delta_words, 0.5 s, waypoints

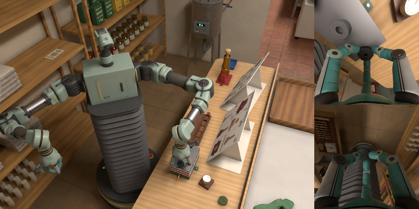R -552 1096 766, 0 100 0, -66 0 75, 14, tips 0 -15 147, 13 8 147, -13 8 146. L 62 1172 839, 0 100 0, 81 0 -58, 31, tips 0 21 146, 21 -14 146, -22 -12 146. Base. Camera 1278, -4 67 74, 100 5 0

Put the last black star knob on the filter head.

R right 0 open 1t500500500i500500500m500500500 L left 5 near 1 cw 76 close 15t501487495i478511489m523506490 B500500500
